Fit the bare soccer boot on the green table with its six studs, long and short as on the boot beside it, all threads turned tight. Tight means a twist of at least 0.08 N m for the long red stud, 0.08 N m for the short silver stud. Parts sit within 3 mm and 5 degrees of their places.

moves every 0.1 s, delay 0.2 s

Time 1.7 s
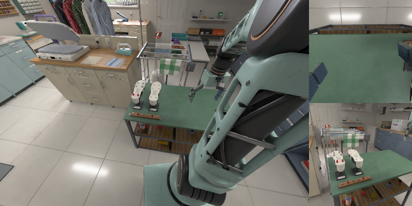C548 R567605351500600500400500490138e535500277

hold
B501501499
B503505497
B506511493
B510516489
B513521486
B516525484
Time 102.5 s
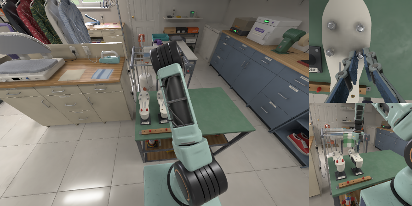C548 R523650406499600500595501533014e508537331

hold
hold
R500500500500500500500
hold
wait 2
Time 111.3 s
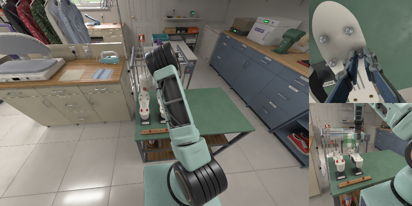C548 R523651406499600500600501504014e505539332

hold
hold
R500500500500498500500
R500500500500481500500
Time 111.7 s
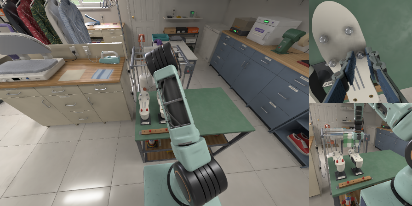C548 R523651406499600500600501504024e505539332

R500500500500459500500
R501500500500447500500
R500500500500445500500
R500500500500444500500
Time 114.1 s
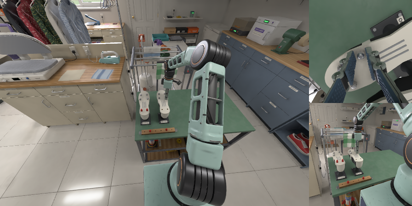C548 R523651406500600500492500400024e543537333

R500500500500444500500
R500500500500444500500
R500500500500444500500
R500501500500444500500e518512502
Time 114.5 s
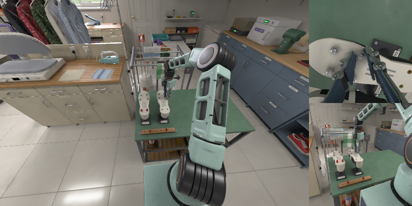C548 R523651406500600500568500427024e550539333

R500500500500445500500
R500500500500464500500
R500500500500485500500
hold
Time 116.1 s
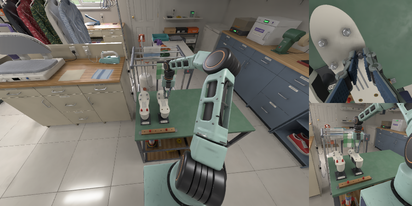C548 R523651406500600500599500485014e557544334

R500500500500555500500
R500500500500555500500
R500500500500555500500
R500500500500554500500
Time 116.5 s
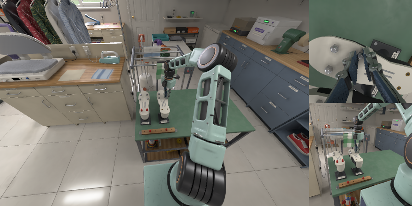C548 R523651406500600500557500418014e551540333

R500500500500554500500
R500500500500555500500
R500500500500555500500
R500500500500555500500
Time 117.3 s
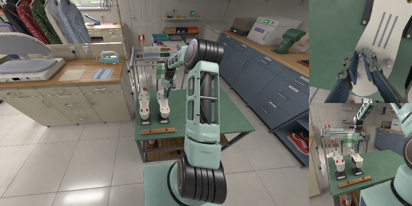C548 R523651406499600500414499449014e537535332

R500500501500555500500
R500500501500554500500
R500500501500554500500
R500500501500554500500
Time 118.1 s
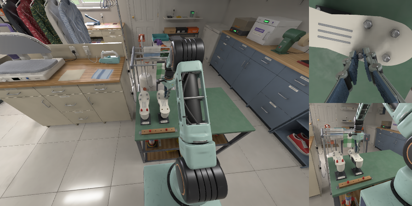C548 R523651406499600500455500590014e523534332

R500500500500554500500
R500500500500555500500
R500500500500555500500
R500500500500554500500
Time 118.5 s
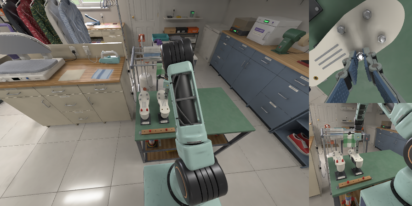C548 R523651406499600500535500594014e516535331

R500500500499555500500
R500500500499554500500
R500500500500543500500
R500500500500530499500
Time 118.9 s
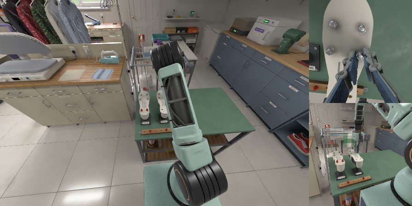C548 R523651406499600500592501539014e509537331

R500500500500516499500
hold
R500500500500501500500
hold
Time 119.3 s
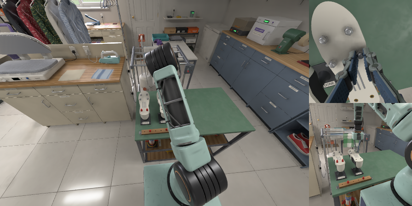C548 R523651406500600500600500502014e505539331

R500500500500501500510
hold
hold
hold
hold
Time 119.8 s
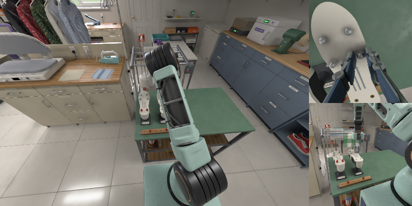C548 R523651406500600500600500502024e505539331

R500494500500498500500
R500486499500494500500
R496478492500479500500
R490475482500461500500
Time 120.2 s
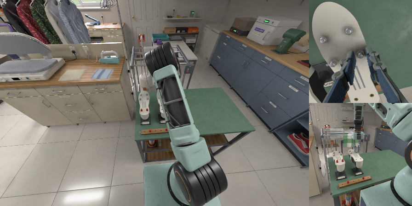C548 R523649406500600500600500504024e505539331

R482480469500451500500
R476491459499450500500
R473499454499449500500
R473500453500449500500
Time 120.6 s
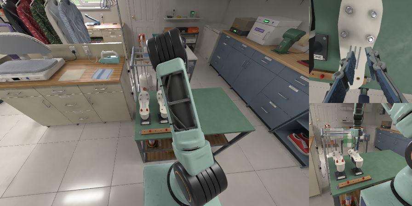C548 R518641396499600500581500558024e506528323

R473500452500449500500e510474471
R473500452499449500500
R473500453499449500500
R473501453499449500500
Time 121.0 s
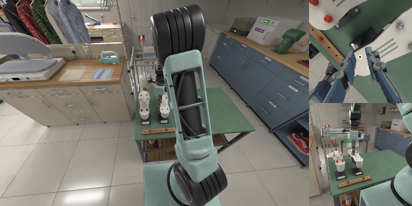C548 R506641376500600501519499598024e509516309

R474504454499449500500
R475510456499449500500
R479525465499449500500
R485540475499449500500
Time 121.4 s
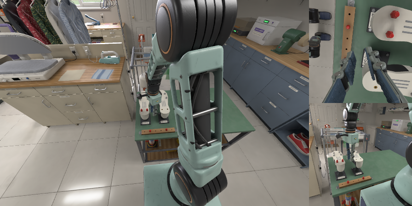C548 R495642356500600501445499583024e512509298

R492548486499450500500
R497549493500450501500
R499540497500461501500
R500528499500477500500
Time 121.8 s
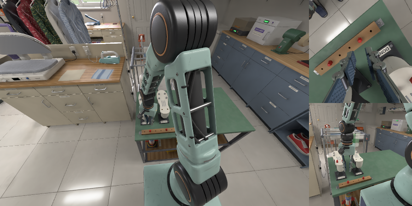C548 R489659346500600500402500522024e510512304

R500514500500489500500
R500505500
hold
hold
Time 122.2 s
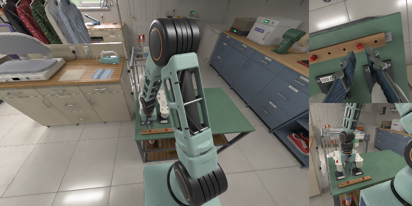C548 R489670345500600500400500490024e509520315

R500509500
R501519500
R501526500
R501528500
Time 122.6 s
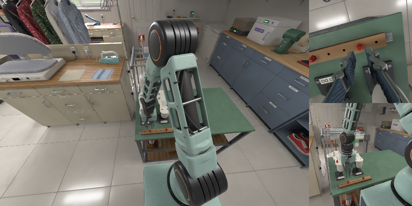C548 R489672346500600499400499491024e508521316

R500524499
R500516500
R500507500
hold
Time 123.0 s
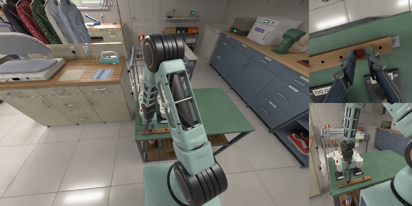C548 R489683345500600499400499491024e504529323

hold
R500500500500500500476
hold
hold
hold
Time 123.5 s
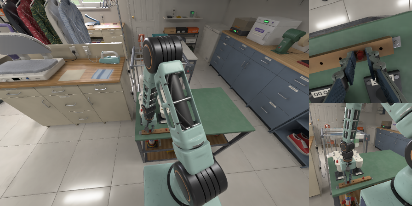C548 R489684345500600500400499491022e504530324

hold
hold
hold
hold
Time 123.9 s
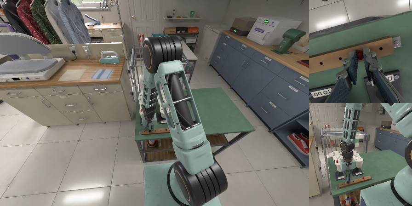C548 R489684345500600500400499491014e504530324

R500495500
R500488500500498500500
R500479499500489500500
R500471500500477500500
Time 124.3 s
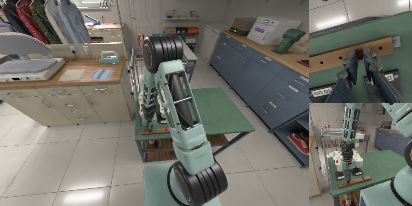C548 R489683345499600500400499491014e504529323

R500462500500462500500
R500456500499450500500
R502454502499446500500
R504454505500445500500
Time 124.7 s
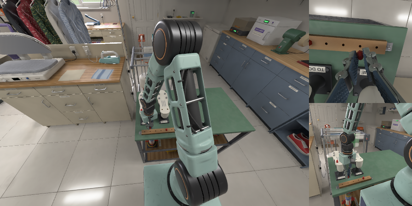C548 R489669345500600500414500450014e511521317

R507455509500445500500
R511458514499446500500
R517466522499445500500
R523475528499445500500
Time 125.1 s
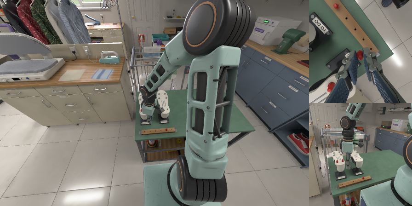C548 R492649348500600500478500402014e527511307

R527486533500445500500e536511510
R529495535500445501500e537517517
R528500535500445501500e535520519
R526501531500445500500e533521517
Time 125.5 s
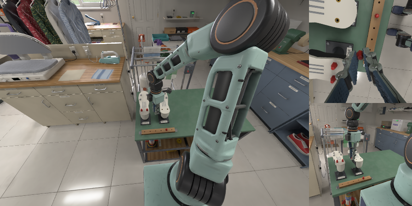C548 R502639360500600499556500417014e541512306

R520501523501445500500
R513501516501449500500
R507502509501468500500
R503504505500488500500
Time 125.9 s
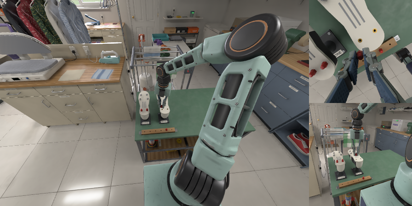C548 R512639372500600499599500485014e556521313

R501503502
R501503501
hold
hold
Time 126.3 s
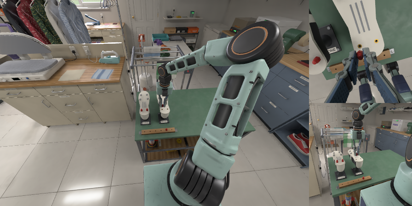C548 R513640374500600499600500504014e560524316

hold
R500508501
R499515502
R499518502
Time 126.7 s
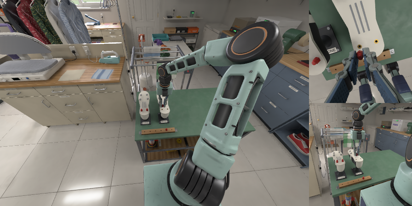C548 R513641374500600500600500504014e560524316

R499516501
R500511500
R500507500
R500504500
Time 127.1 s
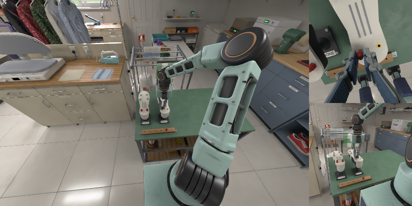C548 R513648375500600499600500504014e559527320

R500504500
hold
R500502500
hold
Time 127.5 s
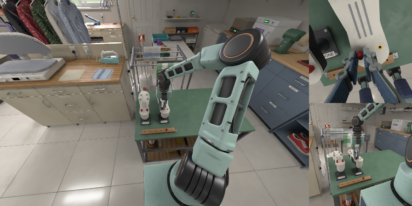C548 R513650375500600500600500504014e559528321

hold
R500502500500523500500
R500502500500546500500
R500502500500556500500
R500502500500557500500
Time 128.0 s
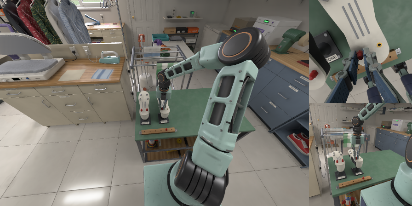C548 R513650375499600500598500481014e558528321

R500501500500557499500
R500501500500556499500
R500501500500556500500
R501501500500556500500
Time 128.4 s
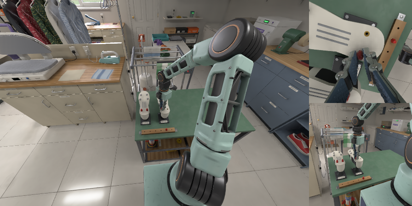C548 R513650375500600500552500414014e549523319

R501501500500557500500
R501501500499556500500
R501501500499557500500
R500500500500556499500e484496498
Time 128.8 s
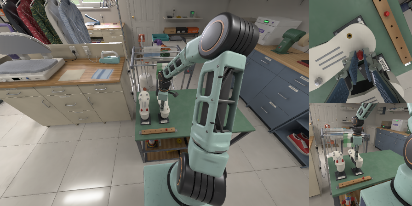C548 R513650375499600500471500404014e541519317

R500500500500556499500
R500500500500557500500
R500500500500556500500
R500500500500555500500
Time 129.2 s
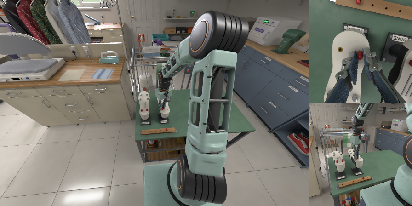C548 R513650375500600500409500458014e533518316

R500500500500556500500
R500500500500556500500
R500500500500557500500
R500500500500555500500
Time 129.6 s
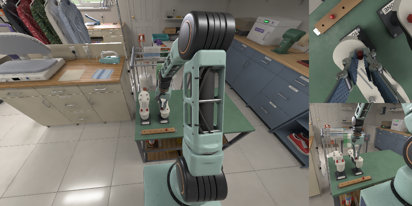C548 R513650375500600500408500539014e526517315

R500499500500556500500
R500499500500556500500
R500499500500555500500
R500499500500556500500
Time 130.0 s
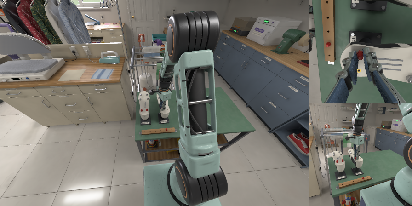C548 R513650375500600500468500595014e518517314

R499499500500556500500
R499499501500555500500
R499499501500556500500
R500499501500556500500
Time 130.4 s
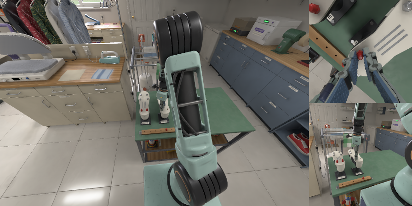C548 R513651375500600499548501587014e510518313

R500499501500556500500
R500499501500552500500e485504497
R500498501501533499500
hold
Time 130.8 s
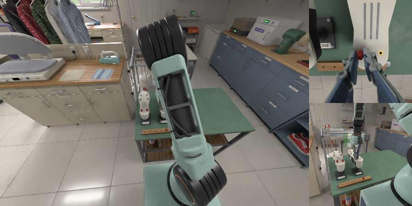C548 R513651375499600499597501523014e502520313

hold
hold
R500500500500500500500
hold
hold
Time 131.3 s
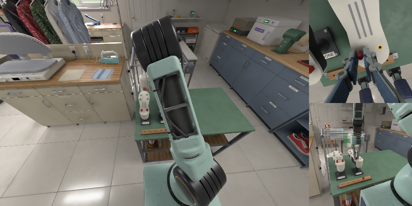C548 R513650375500600500600500504014e500521312

hold
R500500500500499500510
hold
R500500500500500500500
hold
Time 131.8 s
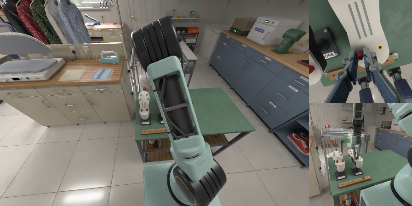C548 R513650375500600500600500504017e500521312

R500500500500491500500
R500499500500469500500
R500499501500452500500
R500499501500445500500
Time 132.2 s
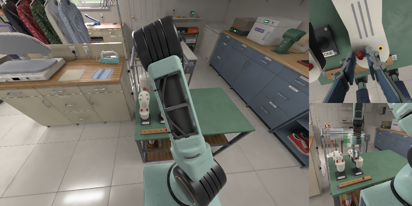C548 R513650375500600500599500515024e500521312

R500500500500444500500
R500500500500444500500
R501500500500444500500
R500500500500444500500
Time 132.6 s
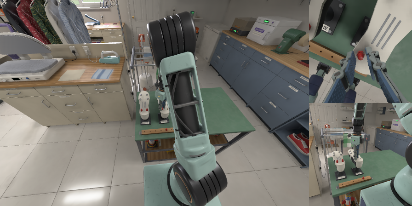C548 R513650375500600500557500582024e507519313

R500500500500444500500
R500500500500444500500
R500500500499444500500
R500500500499444500500
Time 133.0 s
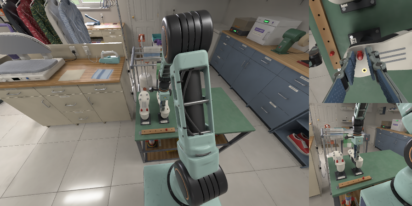C548 R513650375500600500477500597024e515517314

R500500500500444500500
R500500500500444501500
R500500500500444501500
R501500500500444500500
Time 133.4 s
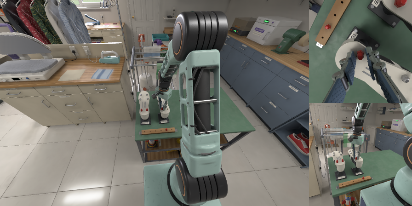C548 R513650375500600500412500548024e522517315

R500500500500444500500
R499500500500444500500
R500500500500444500500e521504504
R501501499500445500500
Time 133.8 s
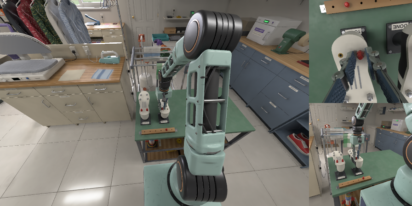C548 R513650375500600500406500467024e529517316

R501501500500445500500
R499500500500444500500
R499500500500444500500
R500500500500444500500
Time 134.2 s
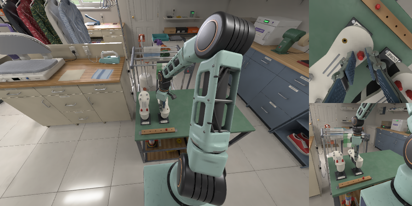C548 R513650375500600500461500408024e538519317

R500500500500444500500
R500500500500444500500
R500501500500444500500
R500501500500444500500
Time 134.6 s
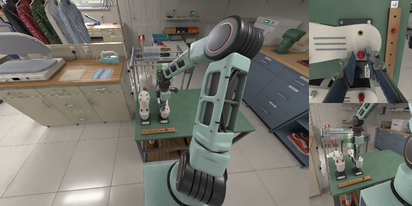C548 R513650375500600500543500410024e545521318

R500500499500444500500
R500500500500445500500
R501500500500453500500
R500500500500474500500
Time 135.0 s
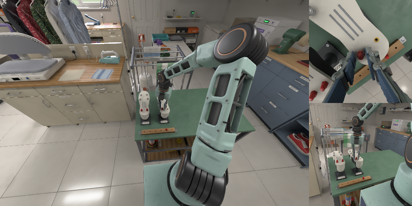C548 R513650375500600500596500471024e554525320

R500500500
hold
hold
R500500500500500500476
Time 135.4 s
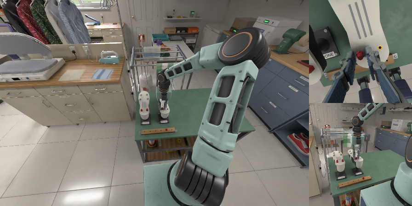C548 R513650375500600500600500504024e558528320

hold
hold
hold
hold
hold
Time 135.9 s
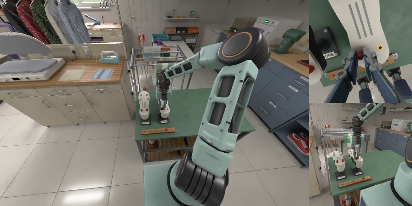C548 R513650375500600500600500504014e558528320

R500500500500509500500
R500500500500530500500e493496499
R500500500500548500500
R500500500500555500500
